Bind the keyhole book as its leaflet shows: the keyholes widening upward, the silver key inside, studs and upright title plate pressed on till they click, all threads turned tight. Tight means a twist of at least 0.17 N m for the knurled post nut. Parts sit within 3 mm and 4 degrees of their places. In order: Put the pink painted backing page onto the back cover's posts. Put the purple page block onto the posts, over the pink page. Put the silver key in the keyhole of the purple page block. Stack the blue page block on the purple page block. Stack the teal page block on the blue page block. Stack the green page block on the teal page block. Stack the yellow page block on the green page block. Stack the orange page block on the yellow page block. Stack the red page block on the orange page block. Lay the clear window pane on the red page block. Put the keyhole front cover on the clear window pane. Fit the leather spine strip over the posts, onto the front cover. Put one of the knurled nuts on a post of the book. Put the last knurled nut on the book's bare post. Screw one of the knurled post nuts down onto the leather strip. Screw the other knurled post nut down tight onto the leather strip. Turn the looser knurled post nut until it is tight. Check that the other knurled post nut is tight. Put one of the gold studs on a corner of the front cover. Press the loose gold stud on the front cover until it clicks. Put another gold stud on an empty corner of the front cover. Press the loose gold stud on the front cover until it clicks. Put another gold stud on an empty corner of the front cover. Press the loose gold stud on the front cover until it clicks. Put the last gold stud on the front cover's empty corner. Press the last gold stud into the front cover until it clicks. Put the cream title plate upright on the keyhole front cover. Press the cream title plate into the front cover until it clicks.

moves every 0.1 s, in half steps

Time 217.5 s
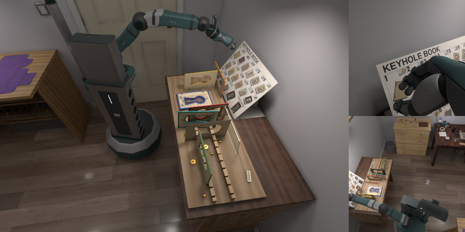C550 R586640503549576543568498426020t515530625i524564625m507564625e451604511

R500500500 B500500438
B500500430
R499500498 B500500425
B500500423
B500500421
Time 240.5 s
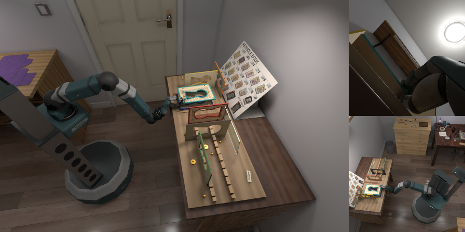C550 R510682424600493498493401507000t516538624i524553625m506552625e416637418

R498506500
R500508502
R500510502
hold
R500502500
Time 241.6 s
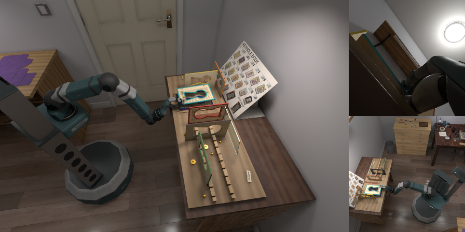C550 R509684424600493498493401507000t516538624i524553625m505552625e416638418

R494498501
R494500501
R494500501
R500498500
R502498499
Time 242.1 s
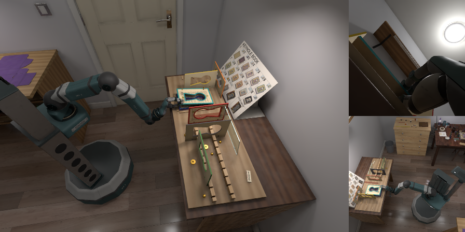C550 R508683424600493498493401507000t515538624i524553625m505552625e416637418

hold
hold
hold
R500500500t501510497i499495498m500494497
Rt499500500i500499500m500499500
Rt500498500i500502500m500502500
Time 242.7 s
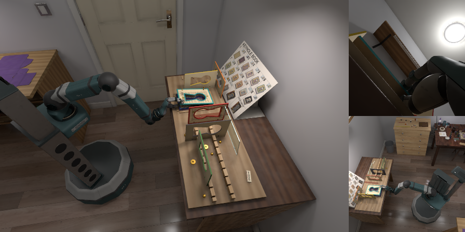C550 R509684424600493498493401507001t515537625i524554626m505553626e416638418

Rt500496500i500504500m500504500
Rt501492499i501510499m500510499
Rt500492500i500509500
Rt500493499i500505500m501506500
hold
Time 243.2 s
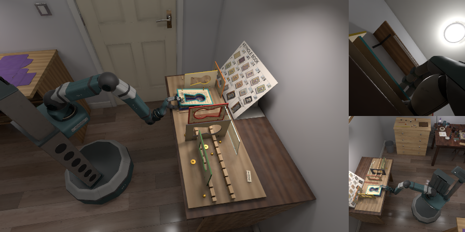C550 R509684424600493498493401507021t515528624i524563625m505563625e416638418

R500500500499500504500m501500500
R502500500501500513500t500499500
R504502501501498521500t500499501
R504502501504498528500t500500501
R504502499503498531500
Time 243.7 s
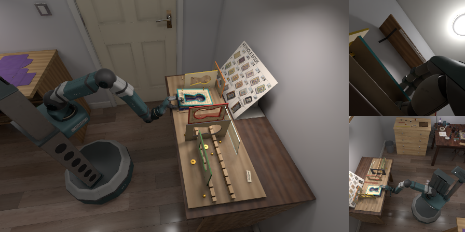C550 R509684424600506499506400506020t515528624i524563625m506563625e413631418

R504502499504498534500
R504502499504498534500
R504502499504498534500
R506500499504498534500
R506500499502500533500t500500501
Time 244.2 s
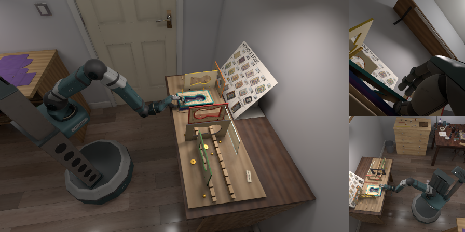C550 R510686424593536502536407503020t515528624i524563625m506563625e406618417

R502500500503500530500
R498500500502500525500
R488500499502500517500t501500500
R476498498
R467496498t500499500
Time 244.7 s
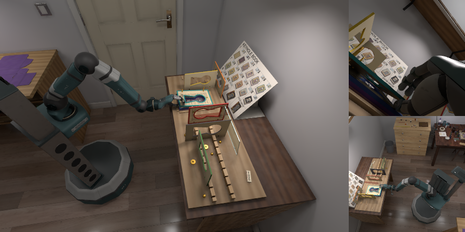C550 R508687424585553503553415502018t516530625i524563625m506563625e400610417

R465496500
R473498500
Rt500501500
R498500500
hold
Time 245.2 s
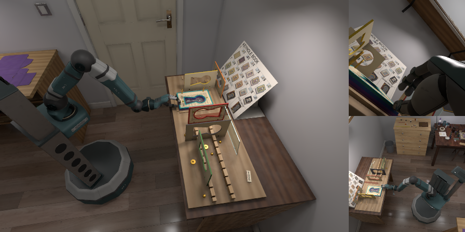C550 R502686424585553503553415502018t516530625i524563625m506563625e398607417

hold
R502480500t499499499i500501500m500501500
R504460501500500502500
R512446501494500509500t500499500
R521446499490500516500
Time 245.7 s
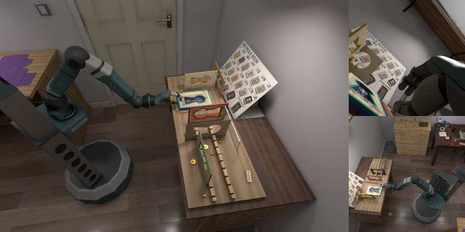C550 R504678424583556501556417504020t515529624i524564625m506564625e393603417

R527446498484500523500
R529446499481500528500
R531446499480498530500
R531448499480498530500
R531448499480496530500
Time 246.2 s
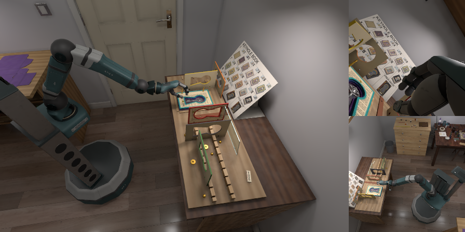C550 R512665423566575491575436518020t515529625i524564625m506564625e383595416

R533448500480496530500
R533448498482494531500
R531450497482494531500
R529452499483492529500
R529456499486492525500
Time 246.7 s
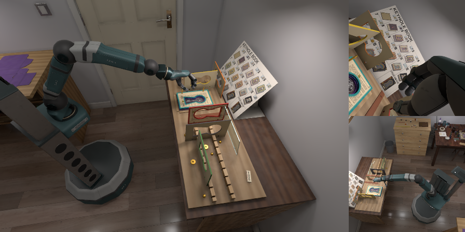C550 R519652422544588481587463532020t515529625i524564625m506564625e385596416

R523466499489494520500
R515478499492496515500
R506488499496498507500
hold
hold
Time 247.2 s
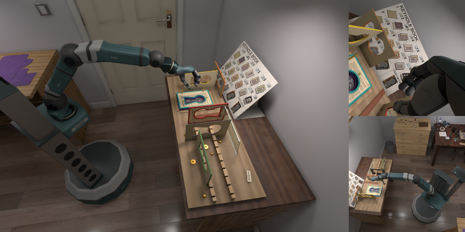C550 R522647422537590478589472535020t515529625i524564625m506564625e390600417

B499500499
B499500491
B500500475
R502500499 B500500458
R502500499 B500500444
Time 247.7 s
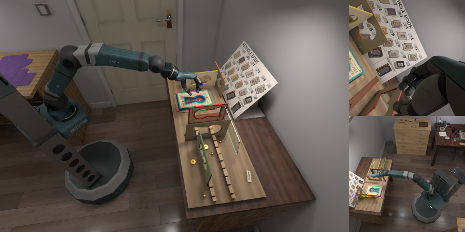C550 R523648405535590474592472527020t515529625i524564625m506564625e391600412

R499500496 B500500435
B500500432
B500500436
B500500443
B500500455
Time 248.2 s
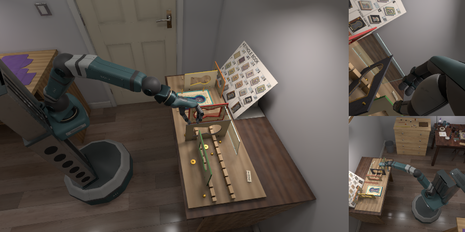C550 R518648360528590467596472505020t515529625i524564625m506564625e391600397

B500500471
R501498502 B501500488
R501500504 B508500499
B517500502
B519500501
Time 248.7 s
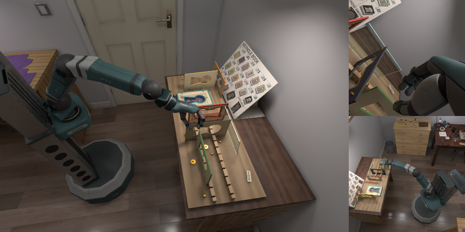C550 R521648357527590466596472502020t515529625i524564625m506564625e394600396

R502500500 B511500501
hold
hold
hold
hold
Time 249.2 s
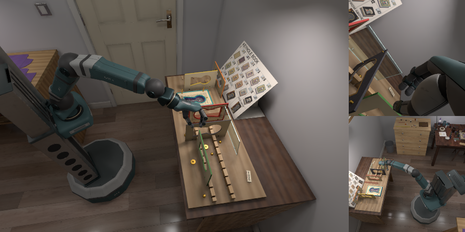C550 R522647358527590466596472502020t515529625i524564625m506564625e396600398

hold
R504502499499498504500
R511504498498496510500
R515508495498494518500
R518508492497492522500
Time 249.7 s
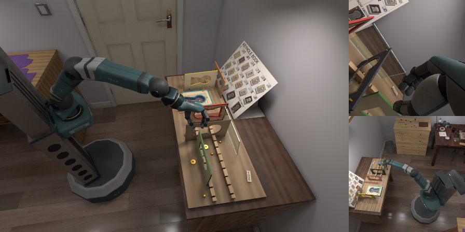C550 R524648357520592466598481506020t515529625i524564625m506564625e400604397

R520510492497492522500
R520510494497492520500
R515508495498494516500
R511506496499494512500
hold
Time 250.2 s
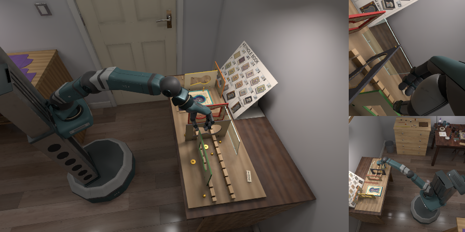C550 R527651356508593465599497513020t515529625i524564625m506564625e412618393

hold
R498498500500500500500
hold
hold
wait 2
R502500500
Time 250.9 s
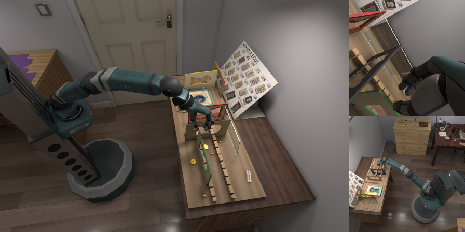C550 R527651355507593465599497513020t515529625i524564625m506564625e412619393

R501500502
hold
hold
hold
R500518500t500499500i500501500m500501500
R500538500
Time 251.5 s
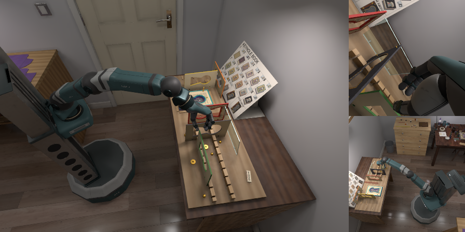C550 R528652356507593465599497513021t515529625i524564625m506564625e412619393

R500546500
R500542500
R500538500
R500532500
R500528500
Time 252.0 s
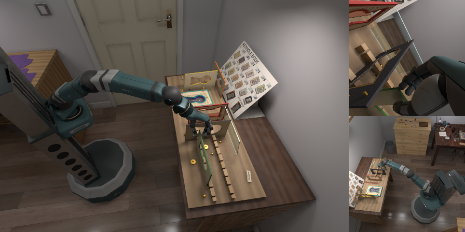C550 R528663356507593465599497513022t515528625i524565625m506565625e411617393

R500524500
R498514501
hold
R500500500
Rt500506500i500495500m500495500
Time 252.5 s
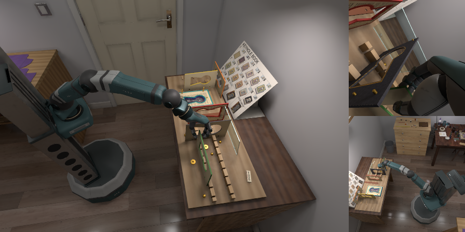C550 R527666356508593465599497513022t515528625i524565625m506565625e411617393

R500500500
Rt500506500i500495500m500495500
Rt500505500i500495500m500495500
Rt500505500i500495500m500495500
Rt500505500i499494500m500495500
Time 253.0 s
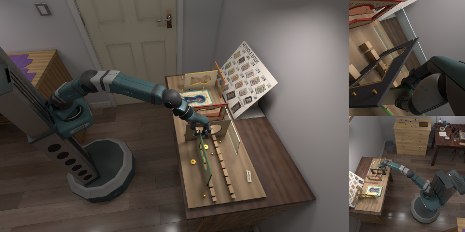C550 R527666356507593465599497513006t515537625i524557626m506557625e411617393

Rt500505500i499494500m500495500
Rt500502500i500497500m500499500
Rt501509497i499497498m500497498
Rt501517493i498494497m500494496
Rt502521491i498491496m499491495
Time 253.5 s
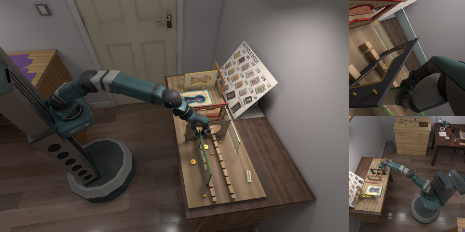C550 R527666356507593465599497513000t515540624i524555626m507555625e411617393

Rt502519492
Rt502519492i498489496m499490495
hold
Ri497490496
R500496500
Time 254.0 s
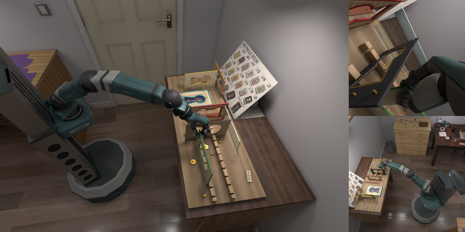C550 R527666356507593465599497513000t515540624i524554626m507555625e411617393

R500482500
R500468500
R500458500
R498454501
R491446502
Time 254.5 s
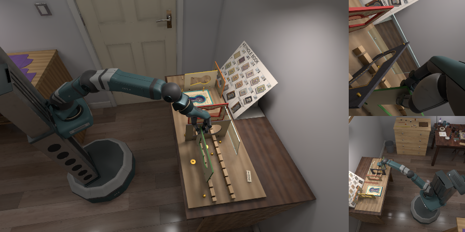C550 R527657356507593465599497513000t515540624i524554625m507555625e411617393

R483434504
R471418508
R465404510
R463396510
R463398510
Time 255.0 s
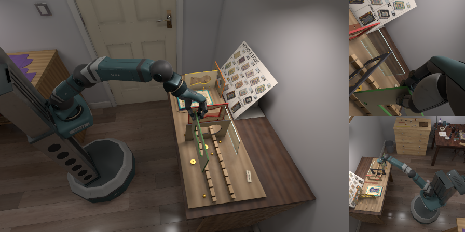C550 R519633358508593465599497513000t515540624i524554625m507555625e407611395

R460402511
R454404514
R442410517
R434416519
R429424522
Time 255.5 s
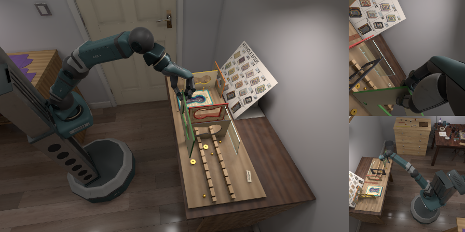C550 R505609363508593465599496513000t515540624i524554625m507555625e399602397

R431432521
R446448518
R462464512
R482482506
R494494501
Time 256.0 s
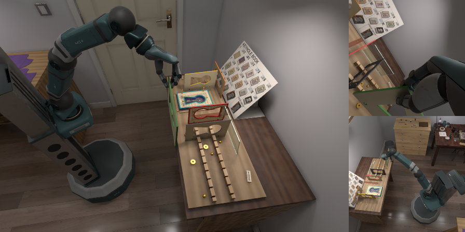C550 R494599367508593465599497513000t515540624i524554625m507555625e388594401

hold
hold
Rt502517494i498492497m499491496
Rt502513495i499494497m499493497
Rt502511496i499495498m499494497
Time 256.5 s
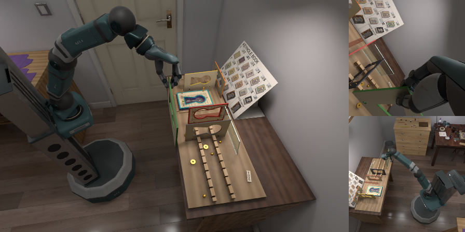C550 R494599367507593465599497513000t515539624i524554625m506555626e389594401

Rt501509497i499496498m500495497
Rt501508498i499496499m500496498
R500498500498498500500t501507498i499497499
R498498500494494501500t501506498
R498500500489490502500m500497498
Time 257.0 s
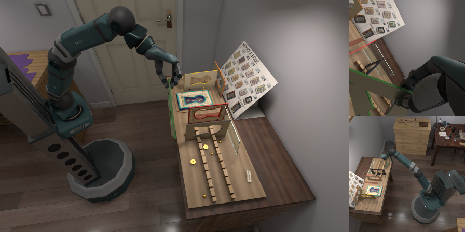C550 R494599366508592462599497516001t516538625i524554625m506555625e388594401

R498500501484482500500t500506498
R499502504478478499500i500498499m500498499
R497500503476478496500
R495502503477480494500t500505499
R497502503481484495500
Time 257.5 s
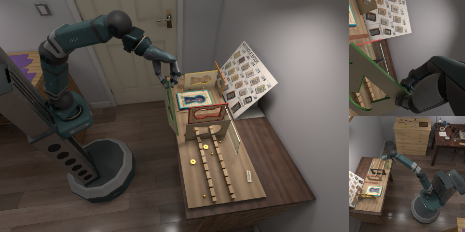C550 R494599366519583448594500534002t516538625i524554625m507555625e381589404

R497500503487490495500
R500500500492494498500i499498500
R500500500498498500500
hold
hold
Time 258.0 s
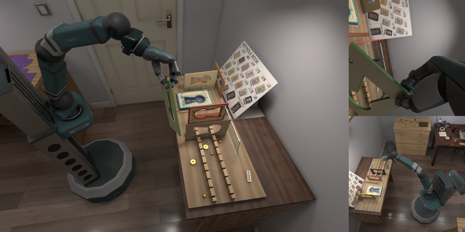C550 R494599367522580445593500537002t516538625i524555626m507555625e378588405

Rt500507498i499497499m499497499
Rt501513495i499494497m499494497
Rt501520492i498491496m499491496
Rt502521491i498490496
Rt502520492
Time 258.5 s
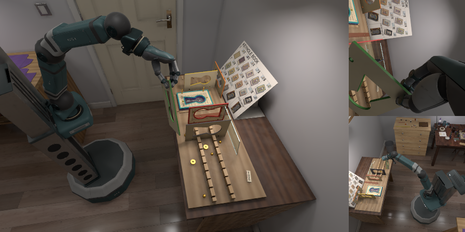C550 R494599367522580445593500537000t516540624i524554625m506554625e378588405

hold
Rm499491495 B500500501
B500500508
B500500521
R500498502 B500500536
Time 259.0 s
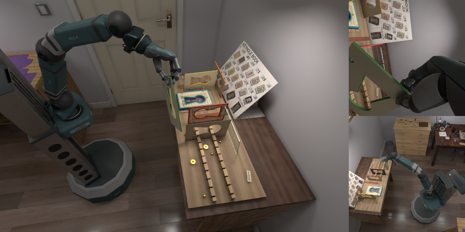C550 R495599373525580446591500541000t516540624i524554625m505554625e378588406

B500500549
R500500502 B500500560
R500500502 B500500568
B500500573
B500500574
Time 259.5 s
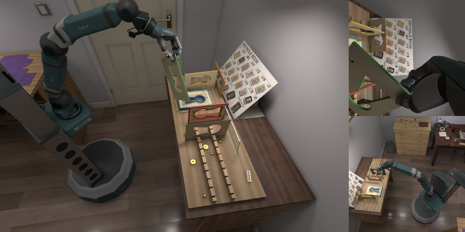C550 R498599413537581453579500562000t516540624i524554625m505554625e377588416

B500500572
B500500567
B500500559
B500500548
B500500535
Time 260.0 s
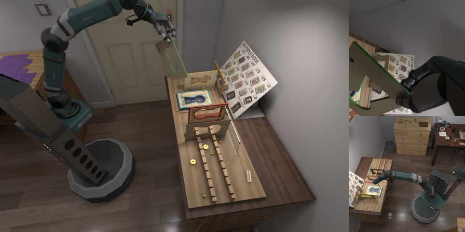C550 R493599449546580462563500577000t516540624i524554625m505554625e373588426

Rt501520492m500492496 B500500521
R500500498 B498500507
B489500500
B476500499
B462500500
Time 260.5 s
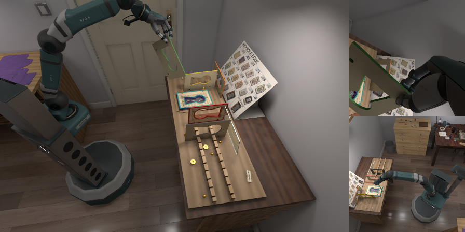C550 R489599447547580463562500579000t516540624i524554625m505554625e370588423

B451500500
R499498498 B443500499
B440500499
B439500500
B442500500
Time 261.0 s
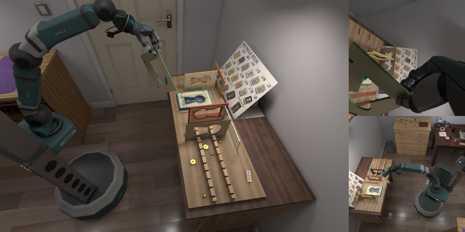C550 R477599418547580463562500579000t515540624i524554625m505554625e359588396

B449500500
B459500500
B471500500
B486500500
hold
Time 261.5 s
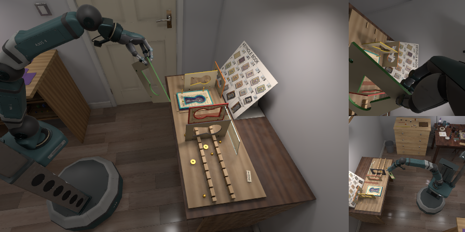C550 R471599403547580464562500579000t515540624i524554625m505554625e351588378

hold
hold
hold
hold
R507508504503502495500
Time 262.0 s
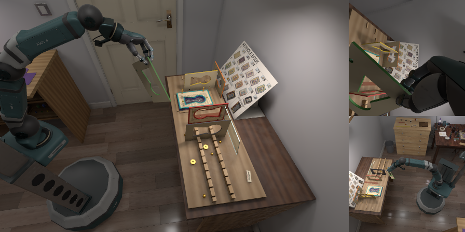C550 R471599403547580464562499579000t515540624i524554625m505554625e351588378

R515518506509506488500
R520528509516508483500
R526536512520510478500
R531540516523510475500
R531542516523508475500
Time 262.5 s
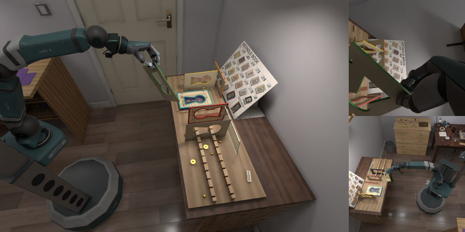C550 R479608407559576473565475571000t515540624i524554625m505554625e346586377

R531542516524508475500
R531542518525506473500
R533544518525506473500
R533544518526504475500
R531542516527504473500
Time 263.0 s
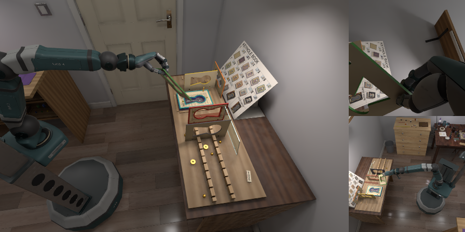C550 R488619411574566486560445558000t515540624i524554625m505555625e348586378

R531544516527502473500
R531544518527502473500
R533544518524500475500
R533544518524498475500
R533544518527498473500
